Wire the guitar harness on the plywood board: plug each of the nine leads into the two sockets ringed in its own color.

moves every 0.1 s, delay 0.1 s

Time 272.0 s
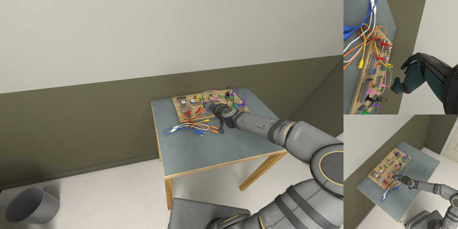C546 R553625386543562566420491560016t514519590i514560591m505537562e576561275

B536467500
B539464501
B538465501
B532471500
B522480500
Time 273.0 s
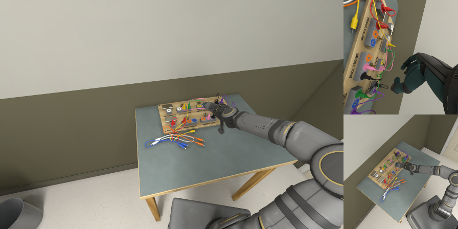C546 R553625386543562566420491560016t514519590i514560591m505537562e576561274

R497502498498497499500
R491505494496494499500
R482508489491488497500
R475511486486482495500
R470511484482476494500
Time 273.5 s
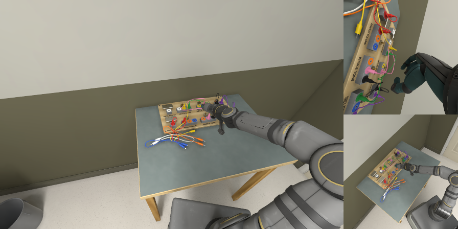C546 R551626385540563566418494556016t514519590i514560591m505537562e574559274

R468511483479472493500
R470510483478470493500
R471510483477469492500
R472510484476469492500
R473511485476469492500
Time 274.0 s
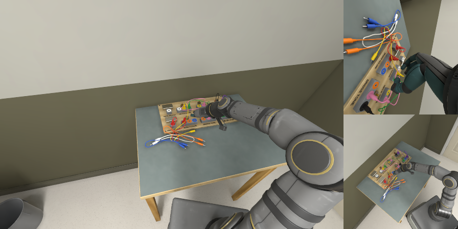C546 R536632377521580556402515514016t514519590i514560591m505537562e564556279

R473512485476469492500
R474512485477469492500
R473512486477469492500
R473513486477469492500
R472515486476469492500
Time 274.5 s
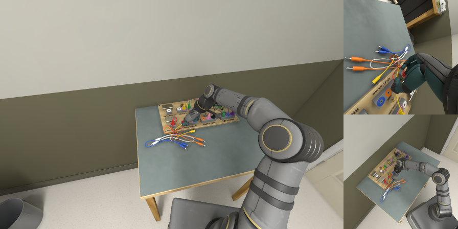C546 R524637370510593535409523466016t514519590i514560591m505537562e561565295

R473518485476469492500
R473521484477469492500
R474524484479471492500
R477526485482475493500
R482526487485480494500
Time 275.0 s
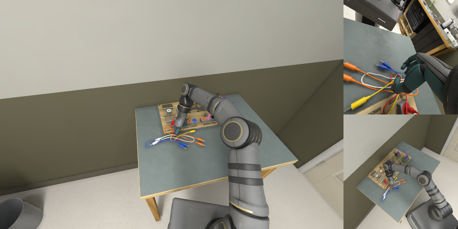C546 R512645363512599505438511422016t514519590i514560591m505537562e547584313

R489522490490487496500
R494517493495493498500
R499509496
R500504498
hold
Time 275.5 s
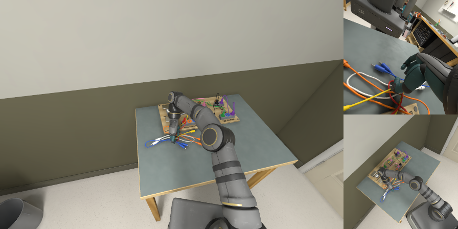C546 R506655358519598491459500409016t514519590i514560591m505537562e537596317

hold
hold
R506499499501500499500
R513500498502499497500
R522501495506496492500
R528502493511494486500
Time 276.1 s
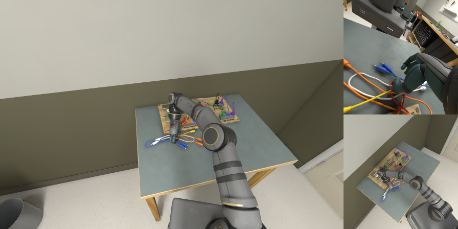C546 R507656357521598492460501408016t514519590i514560591m505537562e538595317

R530504492514492481500
R528507493514492481500
R524510494511493484500
R520513495508495489500
R514512497
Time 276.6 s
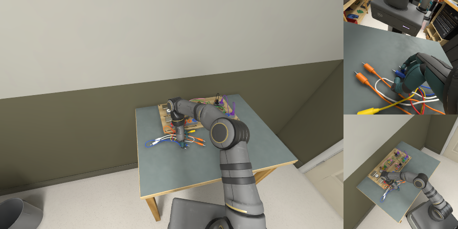C546 R519658355541590511471524407016t514519590i514560591m505537562e541582312

R508510500
R505506509
R505503517
R504501522
R503500522m501499500
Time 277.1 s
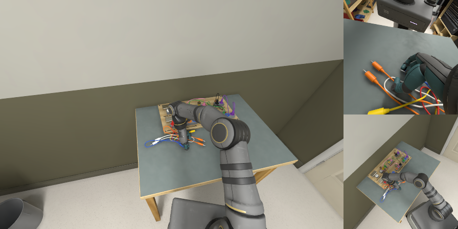C546 R524662357547587516476530408016t514519590i514560591m505537562e541583313

R500500522
R499500520
R499497513m500500501
R499493506
R500486501
